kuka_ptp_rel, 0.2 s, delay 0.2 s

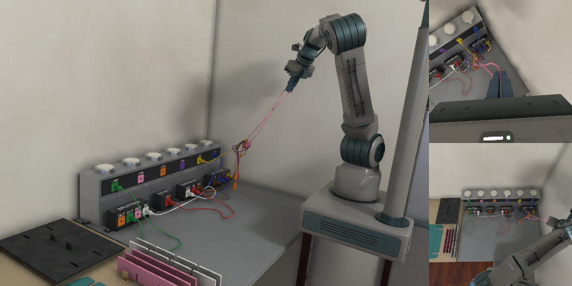R joints -76 30 -130 115 40 62 -37, 412 -190 491, 43 -22 -88, -47 -89 -1, 2. Torso joints 586. Camera -154 1229 573, 53 -82 -22, -83 -55 8

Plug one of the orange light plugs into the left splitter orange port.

PTP_REL {A1 -0.01, A2 0.07, A3 -0.30, A4 -0.45, A5 -0.12, A6 0.57, A7 0.11}
GRIP(0.0)
